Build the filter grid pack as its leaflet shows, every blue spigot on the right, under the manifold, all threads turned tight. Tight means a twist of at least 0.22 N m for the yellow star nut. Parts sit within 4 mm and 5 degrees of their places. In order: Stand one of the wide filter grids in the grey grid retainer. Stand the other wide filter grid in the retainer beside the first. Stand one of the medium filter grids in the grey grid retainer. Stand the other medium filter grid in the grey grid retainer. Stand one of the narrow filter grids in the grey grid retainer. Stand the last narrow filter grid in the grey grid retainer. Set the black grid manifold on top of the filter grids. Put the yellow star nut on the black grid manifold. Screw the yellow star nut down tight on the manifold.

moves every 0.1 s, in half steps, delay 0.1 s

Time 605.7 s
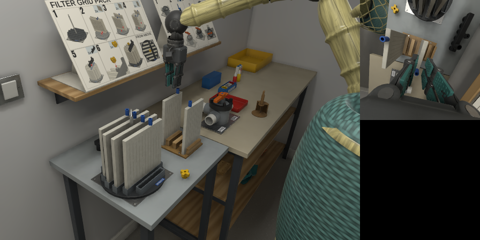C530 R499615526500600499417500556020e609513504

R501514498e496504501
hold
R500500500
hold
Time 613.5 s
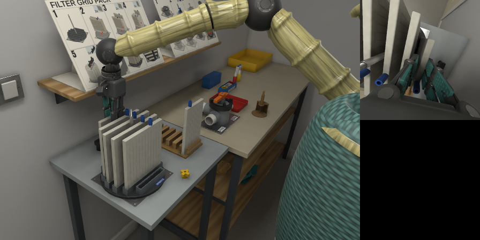C530 R448626475499600500418499557019e564532481

R501426496
R510406499e523470494
R524404506e536464505
R558436526
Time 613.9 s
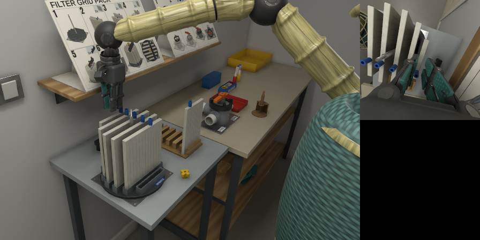C530 R449609475499600501418499557019e569525479

R591478543
R608500553e594454552
R611506554e594462554
R608508553e595466548
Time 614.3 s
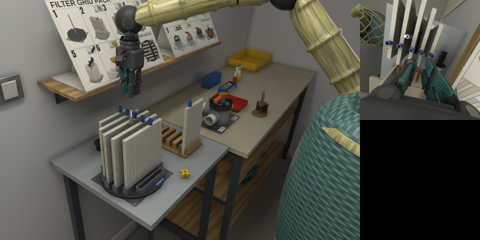C530 R468604485499600501418499557019e589514489

R608508551e593468542
R610508550e593474540
R610506552e594478538
R608508553500498498500e594484536
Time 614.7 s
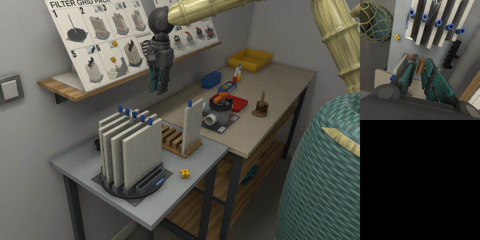C530 R492606496499600501418499557019e610508498

R606508551e593488532
R602510550e590492529
R590514545e577496526
R561534530e545504522
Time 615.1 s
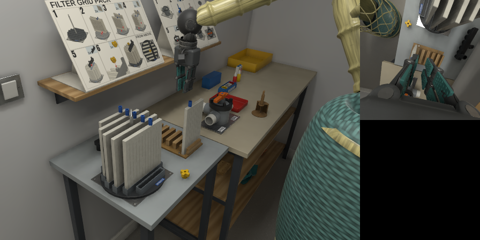C530 R515608508499600500417499556019e630506505

R531552515
R507550504
R500532500500500498500
R502514500
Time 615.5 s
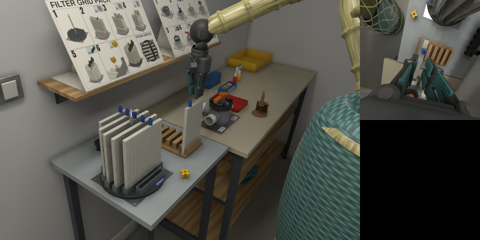C530 R521617511500600500417500556019e631508507

R502504500
hold
hold
hold
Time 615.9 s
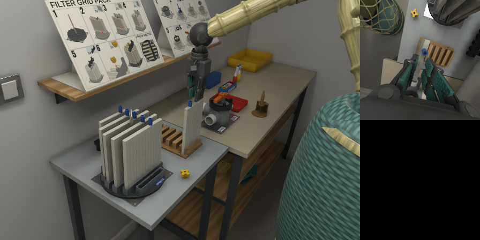C530 R521618511500600500417500556019e631508507

R500508502500502500500
R500522502
R500538502500502500500e488512511
R499546502500502500500e485516514
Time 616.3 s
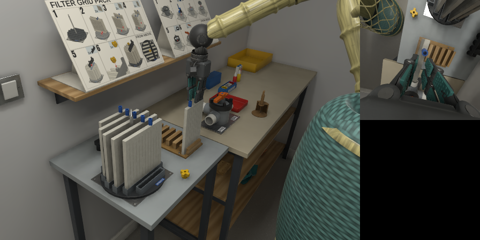C530 R521621511500600500418500557019e630508507

R500540502e484512510
R500528500e489508505
hold
R500504498
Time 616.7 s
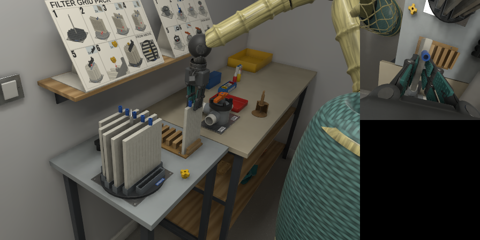C530 R521629512500600500418500557019e627511510

R500500500500500500481
hold
hold
hold
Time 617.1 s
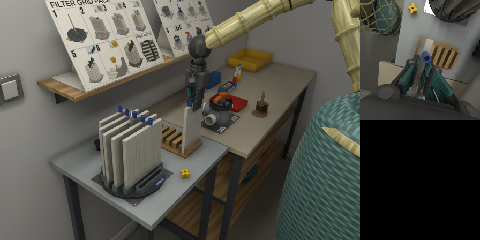C530 R521630512500600500418500557013e626511510

hold
hold
R500486500
R500468500
R500438498e524484490
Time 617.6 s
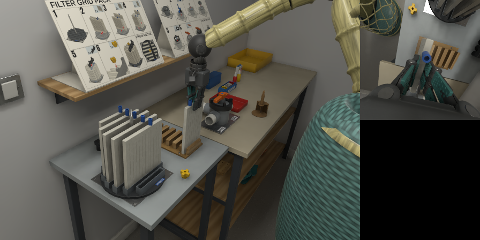C530 R521627512500600500418500557013e627510509

R500412498e533478485
R502390500e536474479
R500376498e537472474
R500370498e532474473
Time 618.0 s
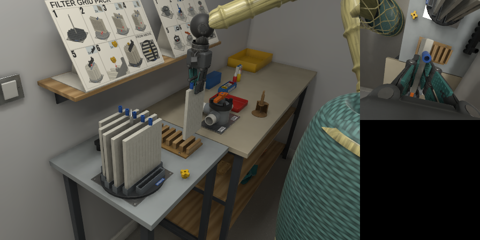C530 R521604511500600500418500557013e635504505

R500370500e528476472
R500370500e522478472
R497374497500496500500e514480474
R487394483500482500500e501486481
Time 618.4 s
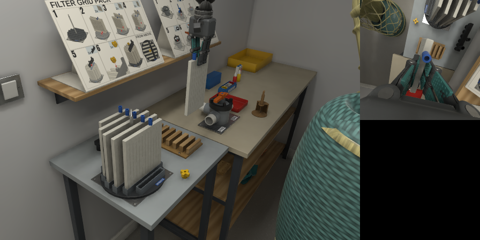C530 R521579511500600500418500557013e640501500

R479422466500462500500e488496495
R471452458502438500500e480510511
R467476453502420500500e473522525
R466492447500412500500e468526529
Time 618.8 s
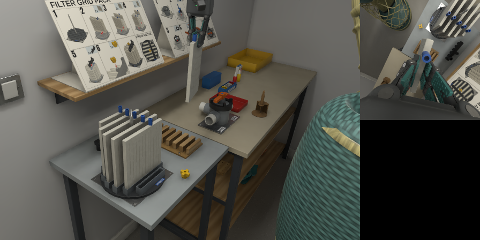C530 R516563502500600501401500516013e637501500

R463494443498412500500e464526528
R462494441500412500500e457528525
R462498441500412500500e454528522
R462500440500410500500e451530519
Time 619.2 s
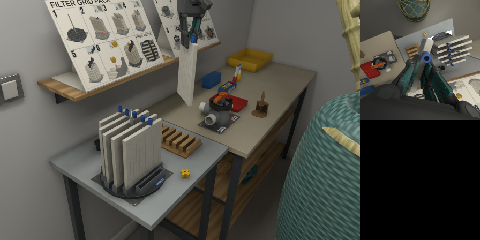C530 R509562492500600500409500459013e631505504

R462498440500412500500e449530517
R462498440500412500500e446530516
R462500440500410500500e445530512
R462504441500412500500e444532508
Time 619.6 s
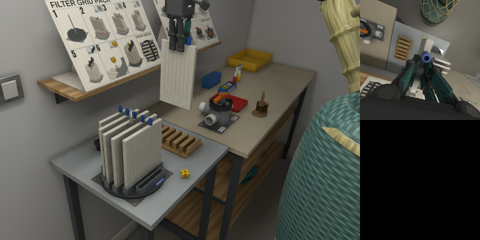C530 R500562478500600501455501411013e619512508

R464504441500412500500e442534507
R462504441498412500500e439534503
R462504441500412500500e438534499
R462504441500410500500e437534495
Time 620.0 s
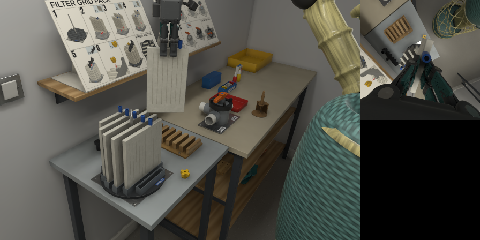C530 R491563464500600500529500404013e603521509

R464508441500412500500e439534495
R468522448500418500500e444538498
R473540457500430500500e451540502
R483578473500458500500e467544515
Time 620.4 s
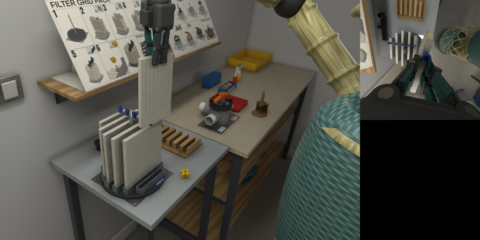C530 R484568452500600500579500439013e590529508

R493612487e482546527
R500628498e488548532
R500626500e489548532
R500618500e488546528
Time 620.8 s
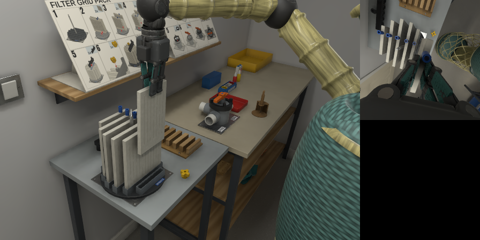C530 R483594451500600500583500444013e587539514

R500608500e487544522
R500580500e490534517
R500556500
R502536500
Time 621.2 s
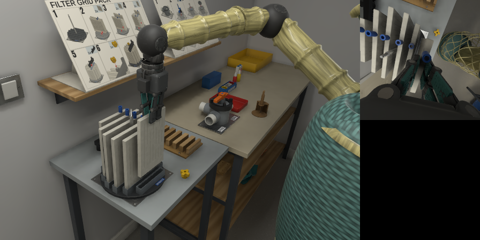C530 R483612451500600500583500444013e584546517

R502526500
R500512500
hold
hold
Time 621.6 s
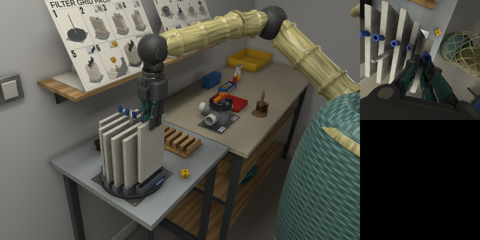C530 R483617451500600500583500444013e584547518

hold
hold
R500508498
R499518496
R497524497
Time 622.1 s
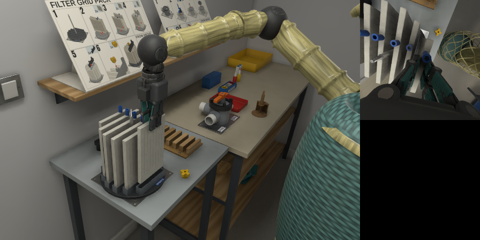C530 R483618450500600500583500444013e583548518

R498528499e493516504
R500532500e491522506
R500532502
R500528500
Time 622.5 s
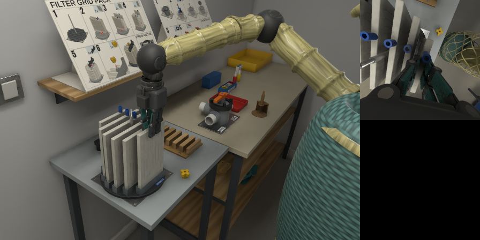C530 R483624450500600500583500444013e582551518

R500522500
R500512498
hold
hold
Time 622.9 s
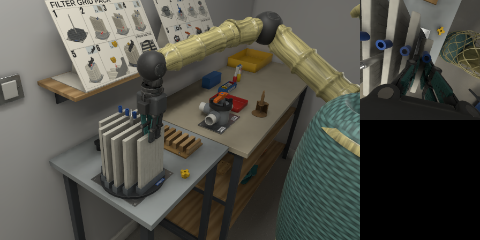C530 R483628450500600500583500444013e581552519

hold
R500500500498500500510
R500500500498500500506
R500500500500500500500
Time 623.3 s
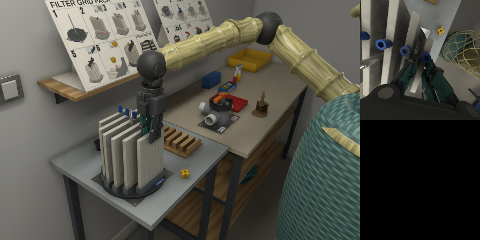C530 R483628450500600500583500444021e581553519

hold
R500492500
R500480500
R500458500e507486496
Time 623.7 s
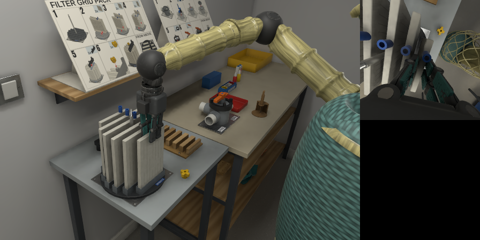C530 R483627450500600500583500444019e581552519

R501432498e511476493
R501410510504494499500e514464488
R500398533509484496500e514458484
R500406558516472490500e512462482
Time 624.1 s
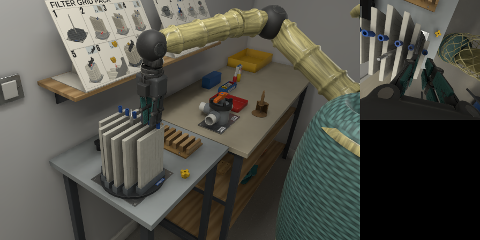C530 R483608454501600503586500448019e585544517

R498430583522460488500e511472487
R496464598528450489506e512484497
R496502604531448490500e515496509
R494532607532448494510e519506520
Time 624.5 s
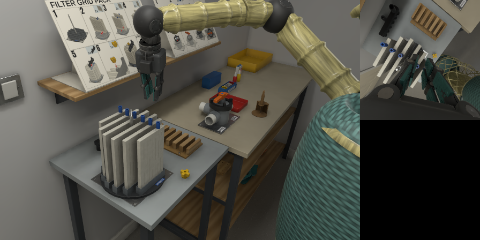C530 R482599471505598520597500476024e587541515

R494554607531446498500e526516530
R493568603532446502506e532522537
R490576599530446505500e536528543
R486584592529448507504e536534544
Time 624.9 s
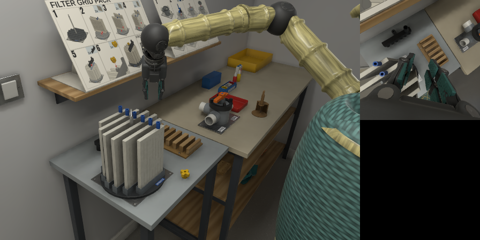C530 R480613496490590543598501520036e594546524

R482592585530448511500e537542546
R474598577528448513505e535550547
R466598570525450516500e530556544
R455596567522454515500e521562540
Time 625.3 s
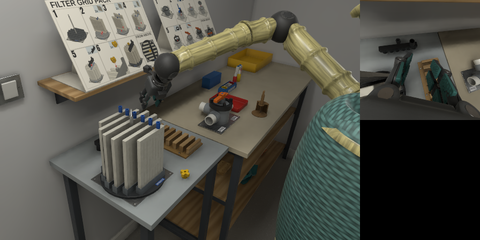C530 R474633513465578552583501555045e601556533

R442590564520458515503e506568533
R434580556516462514500e496568526
R436566547511468512500e492560518
R449548536509476510500e493546512
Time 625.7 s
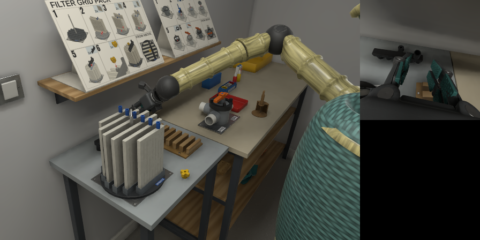C530 R463648525446569549567500574048e601566538

R469532522506486507500e494534508
R484518510503492505500
R493508504
hold
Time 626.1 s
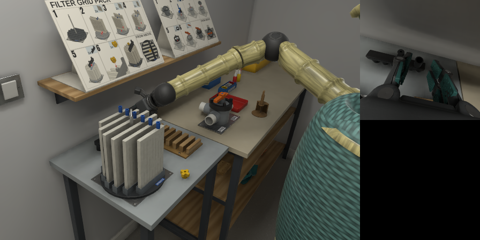C530 R456654530439564546560500580048e599574540

hold
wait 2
R493504506
R483510513500500500497
R471520522
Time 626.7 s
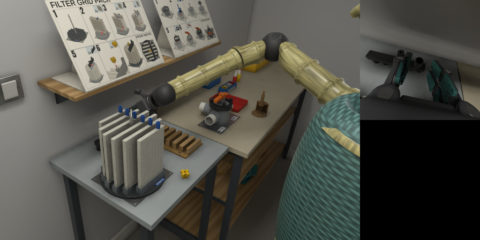C530 R455655531439564546560500580048e598575539

R462528528e473524492
R465536525e474532494
R476538519e479534497
R484534510e487528499
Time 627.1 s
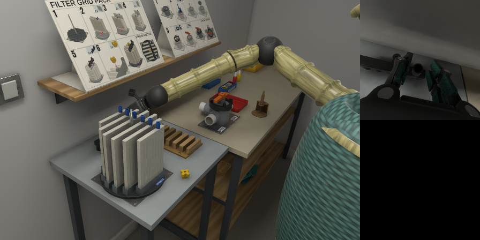C530 R449660536439565546560500580045e593579538

R491524506e492520500
R495512503
hold
hold
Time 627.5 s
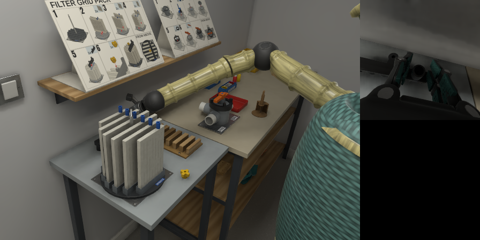C530 R446666537439564546560500580045e591583538

R501498498500500500460
R502498500500500500460
R500500500500500500460
R500500500500500500466
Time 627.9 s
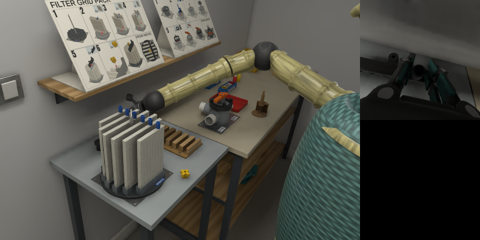C530 R446666537439564546560500580027e591583538

hold
hold
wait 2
R500500498e494486493
Re488466485
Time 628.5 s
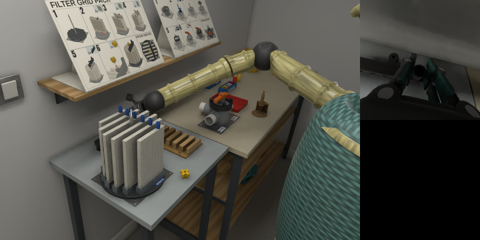C530 R446666537439564546560500580027e591583538

Re484456479
Re481450474
Re480446470
Re478450469
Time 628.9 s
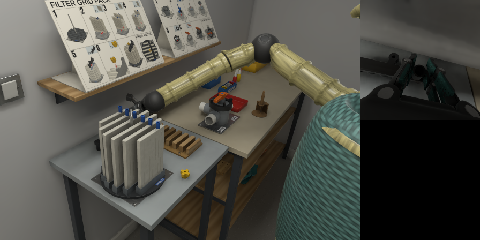C530 R446666537438564546560500580027e587572532

R500496500e479452468
R500484500e486452470
R511466501500498500500
R536448505502492500500
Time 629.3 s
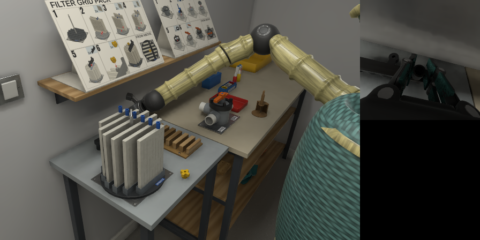C530 R446664537438564546559500580027e584564527

R564438508502484501500
R587432511503476503500e613446539
R599428510503472503500e632448541
R605426506500468502500e638446531
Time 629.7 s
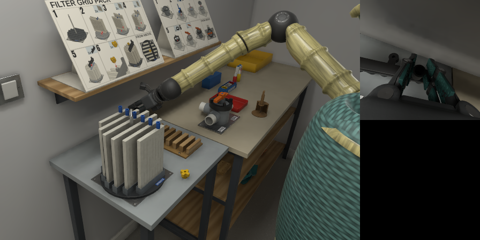C530 R464648540431562537545498589027e607550534

R599422500500466502500e633436512
R589418492500464502500
R575416487498464500500
R551424481498470499500e545394435
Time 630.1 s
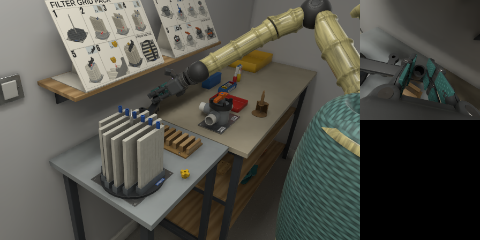C530 R482633539423561520524498597027e628539534

R529434476499474496500e501384405
R519438477499476496500e466374375
R513432476500476498500e446376353
R506426467499472496500e437396351
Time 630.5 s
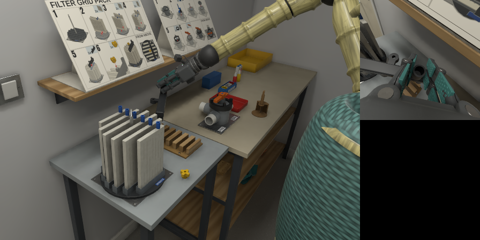C530 R489619535422562504504499600027e632515516

R499422463499472494500e444424368
R489416457498470492500e453444388
R478404448498464490500e454460402
R464396441499460490500
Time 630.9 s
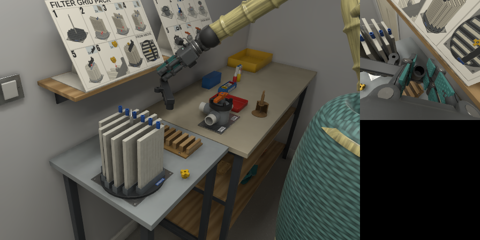C530 R488598525427566483478501598027e619496483

R453396438499460490500
R443404438498460492500
R435410438499458494500
R429424431499458494500
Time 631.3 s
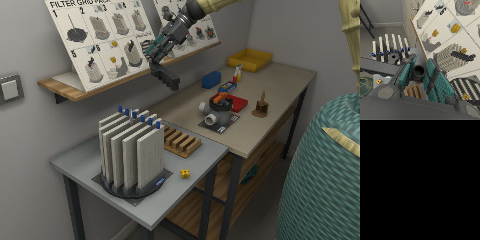C530 R478579513438570465453503588027e611494473

R420442419499458496500
R419474407500460498500e429540506
R424508404499462502500
R442544411494470510500
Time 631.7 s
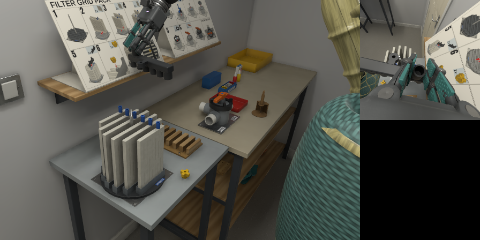C530 R462570495454573449429505570027e596500471

R462578425491482515500
R480592445491490515500
R493588471494496510500
R499570488497500505500e494518533
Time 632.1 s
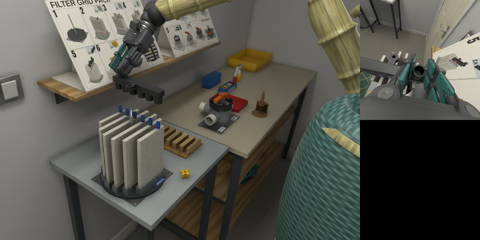C530 R454589480455565439420501560027e587508477

R501548496e496514524
R502524500e497508511
R501510498e496504501
Re498502499
